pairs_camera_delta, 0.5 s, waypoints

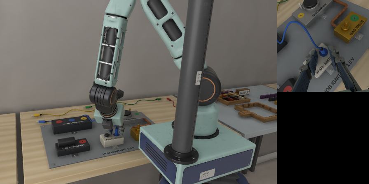R -93 158 981, 6 53 84, 99 10 -13, 32. Base. Camera 524, 6 -95 -31

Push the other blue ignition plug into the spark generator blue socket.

position x=-12 y=-60 z=-36 rotation rx=-3.9 ry=+1.7 rz=+3.3 | base forward=+0 left=+0 turn_left=+0.0
